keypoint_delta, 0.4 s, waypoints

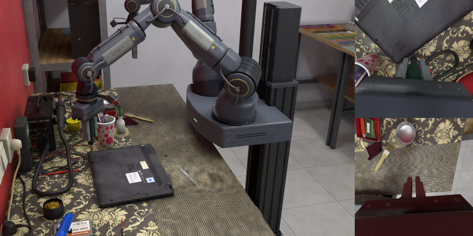R -186 515 1837, 0 100 0, -24 0 97, 8. L -280 618 1241, 0 100 0, -43 0 -90, 26. Base. Camera 747, 0 41 91, 100 -1 0

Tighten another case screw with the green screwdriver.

R500500500501500495499500504 L500505501519499522481499479 B500500500
